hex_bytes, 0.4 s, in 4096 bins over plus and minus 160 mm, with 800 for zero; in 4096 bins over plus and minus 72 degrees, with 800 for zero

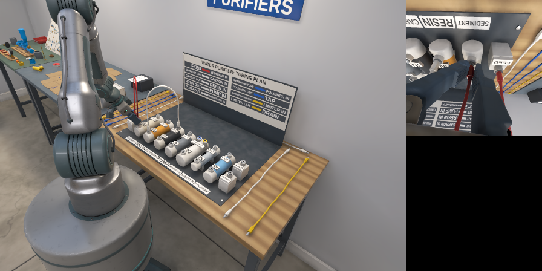R -307 633 1022, 37 86 35, -56 -9 82, 12. Base. Camera 727, 2 57 82, 100 -4 0

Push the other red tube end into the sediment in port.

8827DE8C0800800800FFF800800800
